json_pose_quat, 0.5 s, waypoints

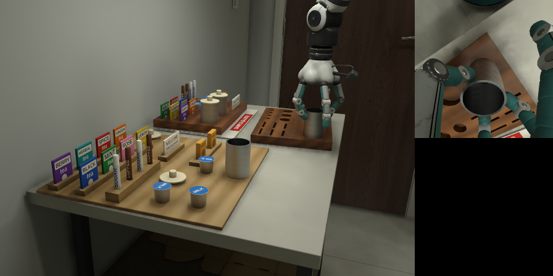R 411 -255 890, -1 0 -100, 100 8 -1, 49, tips 0 -33 146, 88 -29 145, 19 26 146, -18 27 145, -88 -29 145. Base. Camera 329 819 1174, 33 -89 -33, -94 -35 1
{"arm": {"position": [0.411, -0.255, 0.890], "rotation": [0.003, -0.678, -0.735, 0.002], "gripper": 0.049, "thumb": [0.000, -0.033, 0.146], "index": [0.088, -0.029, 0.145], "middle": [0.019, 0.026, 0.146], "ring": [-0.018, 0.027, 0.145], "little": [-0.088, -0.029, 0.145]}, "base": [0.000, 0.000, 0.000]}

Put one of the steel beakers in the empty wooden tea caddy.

{"arm": {"position": [0.411, -0.255, 0.879], "rotation": [0.001, -0.675, -0.737, 0.001], "gripper": 0.035, "thumb": [0.000, -0.021, 0.141], "middle": [0.013, 0.018, 0.142], "ring": [-0.012, 0.018, 0.141]}}
